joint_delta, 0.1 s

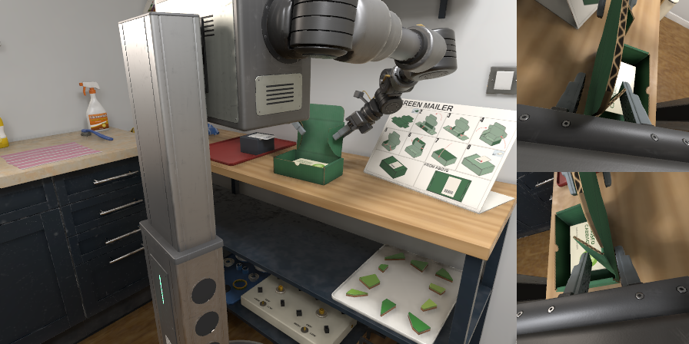R joints 82 5 -106 61 -35 37 -119, 565 94 146, -25 71 -66, 97 22 -12, 34. L joints 84 54 -111 97 -26 26 -115, 533 231 148, 9 -76 -65, -97 -22 13, 49. Torso joints 853. Base. Camera -388 -677 429, 57 75 -33, 79 -61 -3

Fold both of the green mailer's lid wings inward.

R500520509544499474507533 L498514502529502480503533 B500500500
